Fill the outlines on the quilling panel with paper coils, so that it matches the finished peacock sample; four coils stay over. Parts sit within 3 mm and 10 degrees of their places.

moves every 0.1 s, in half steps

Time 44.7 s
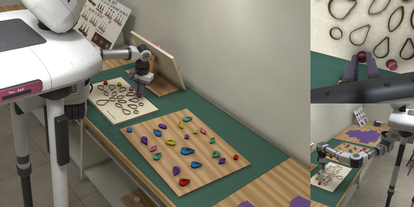C534 R509758648500600500409500541018e427698611

hold
hold
hold
R501490498
R504480495500500500508
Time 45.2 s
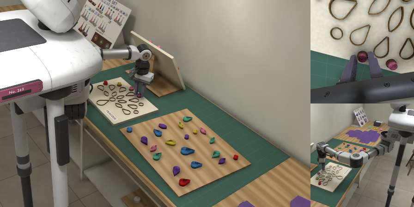C534 R510757648500600500409500541025e427698611

R515470485
R526468474500502500500
R546470457500504500500
R558474444500504500500
R572482429500504500500
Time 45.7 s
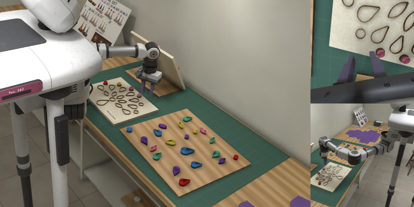C534 R520750638500600500410500543033e432694612

R581490421500504500500
R587496415500504500500
R587500415500504500500e574506504
R585500414
R585500414500504500500
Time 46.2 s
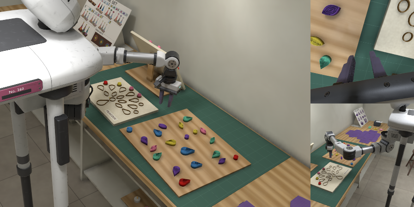C534 R542749617500600500411500546033e450693613

R587500415500504500500
R587500415498504499500
R587502415499504498500
R584506418501504498500
R575510426500504500500
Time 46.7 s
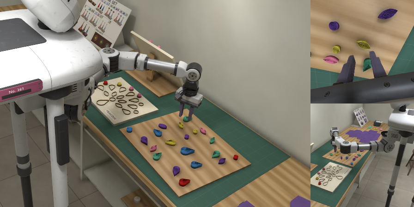C534 R564750595500600500413500549033e472693610

R564512435500504500500
R549516452
R535518466
R522516481500502500500
R512512489
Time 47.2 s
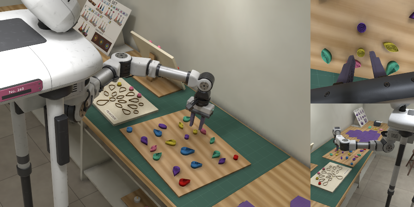C534 R574754586499600500414499551033e485694605

hold
R501502498
R500500500
hold
R499502502
R499510502
R500518500
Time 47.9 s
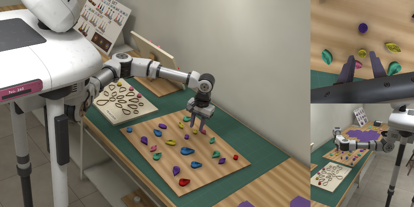C534 R574755585500600500414500551033e486695604

R500522500e496520501
R500520500
R500514500
R500508500501500498482
R500506500
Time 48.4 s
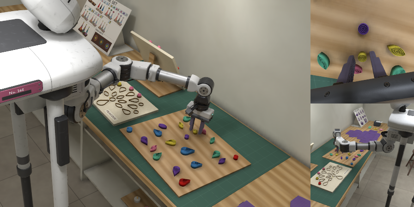C534 R574759585500600500414500551033e486698604

hold
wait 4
R500502500500500500496
hold
hold
R500490500
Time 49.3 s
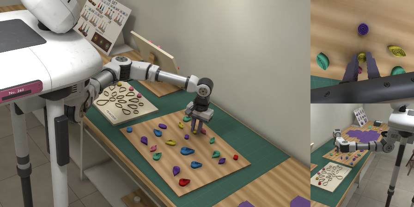C534 R574760585500600500414500551018e486698604

R498478501
R492466506
R479462515499498502500
R460464530
R442470544500496500500
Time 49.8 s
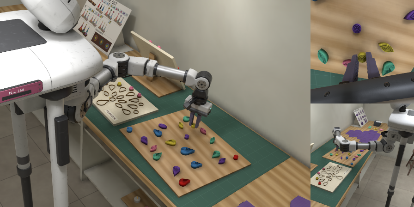C534 R570752588500600500414500550018e481694606

R421480559500496500500
R407488569500496500500
R402494574499496502500
R400498573499494502500
R400500573
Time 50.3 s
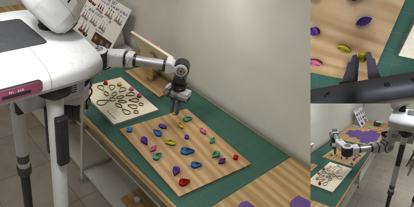C534 R547749605500600500412500547018e457693613

R400500573500496500500
R400500573500494500500e402508501
R402500572500494500500
R412504566499496502500
R426506556499496502500
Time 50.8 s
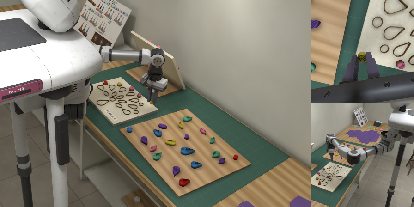C534 R522749623500600500410500543018e432694612

R444508542
R458510530500496500500
R474514518
R487516511
R496514505502500501500
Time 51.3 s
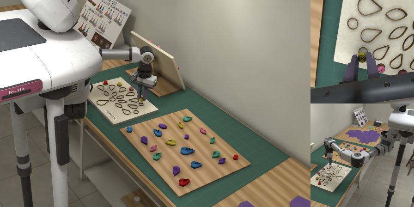C534 R512752630500600499409500541018e424695611

R499512502
hold
hold
R500500500
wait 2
R500506500
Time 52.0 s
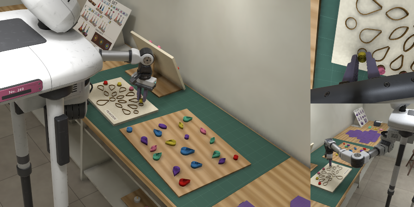C534 R512754630500600500409500541018e424696611

R500512500
R500516500
R500516500
R500514500
R500512500
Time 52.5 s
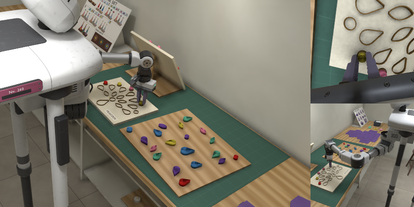C534 R512758630500600500409500541018e424697611

R500508500
hold
hold
hold
R500500500500500500510
R500500500500500500507
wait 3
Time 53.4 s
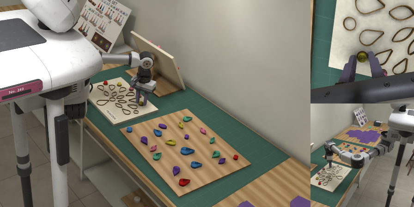C534 R512758630500600500409500541025e424698611

hold
R502494501
R502486499
R509476492500500500508
R520470481500502500500
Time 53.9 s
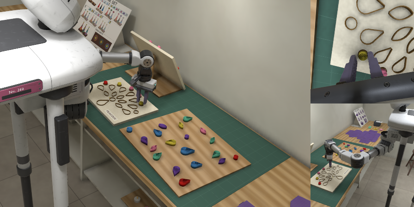C534 R513756630500600500409500541025e425696611

R540468468
R557472452500502500500
R574478438500502500500
R585486429500502500500e580500510
R593492423500504500500
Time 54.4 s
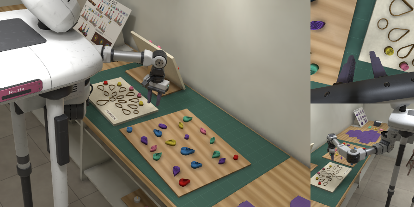C534 R528749617500600500410500543033e438693613

R595498421
R597500422498502499500
R596500419498502499500
R596500419500504500500
R596500419501504498500
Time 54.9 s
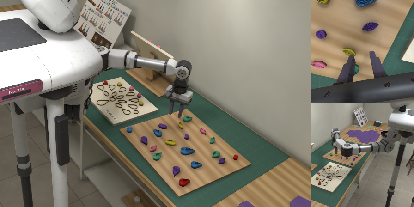C534 R553749597499600500411499545033e464693612

R595500421501504498500
R595500421
R595500421500502500500
R594500419500502500500e600508449
R594500419500504500500
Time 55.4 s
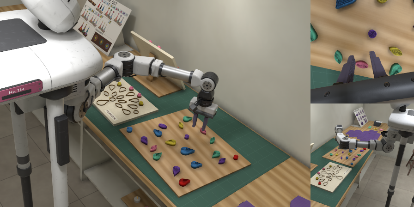C534 R577749577499600500412499547033e491692602

R596502419
R595502421501504498500
R595504421
R590506426
R579512433501502498500
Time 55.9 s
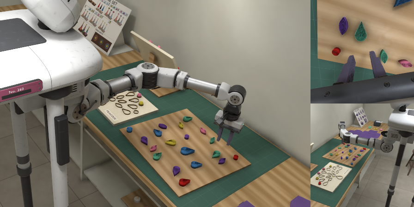C534 R602750557499600500413499549033e515693581

R563516447501504498500
R548518464
R531516478
R518514487
R508510494
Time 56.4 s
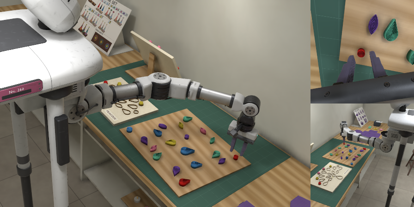C534 R613754547500600500414500551033e525694568

R502506499
hold
hold
hold
R499508502
R499518502500502500500
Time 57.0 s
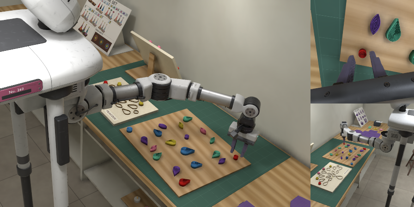C534 R613755547500600500414500551033e525695568

R500522500
R502520501
R500514500
R500510500500500500482
R500506500
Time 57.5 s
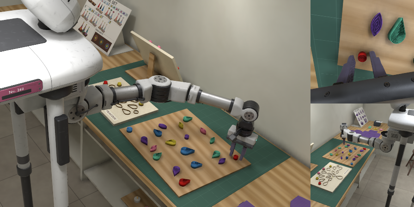C534 R613759547500600500414500552033e525697567

R500506500
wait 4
R500500500500500500496
hold
hold
R500488500
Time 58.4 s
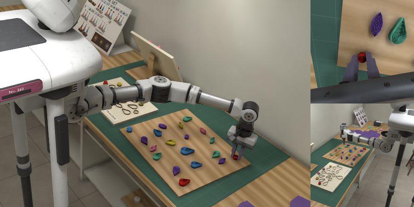C534 R613760547500600500414500552018e525697567

R498476501
R490466507
R477464514
R456464529498502499500
R434470543
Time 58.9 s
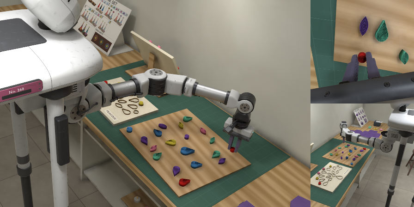C534 R607751551501600500415501552018e521693574

R408480559499504502500
R393488567499504502500
R386494571499504502500e396504595
R384498573499504502500
R384500573499504502500
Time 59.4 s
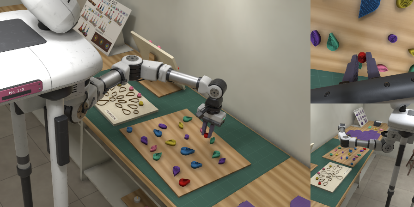C534 R579749568500600500417500555018e497693598

R383500575499504502500
R384500573499504502500
R384500573499506502500
R385500573
R385500575500504500500e371508528
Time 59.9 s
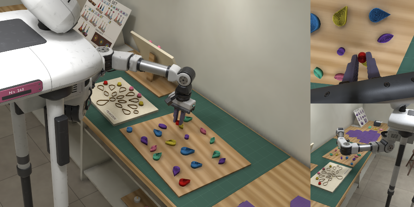C534 R550749587500600500419500558018e466693611

R384500573500504500500
R384502573499504502500
R384502573501504502500
R386502571501506502500
R398502565
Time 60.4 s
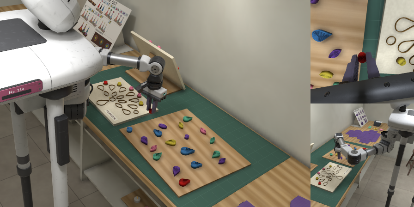C534 R520749605500600500421500562018e433693613

R414504554499504502500
R434508541
R452512528500502500500
R472514517e473514494
R485516510
